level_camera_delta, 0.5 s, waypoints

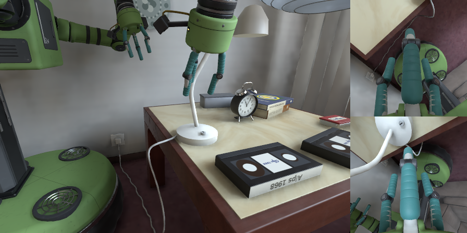R 49 60 396, -12 91 40, 26 42 -87, 55. L -126 -12 671, 29 92 -27, 13 -32 -94, 61. Camera 690, 0 32 95, 100 0 0

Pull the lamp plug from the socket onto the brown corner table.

R500500500 L548536537482476478500
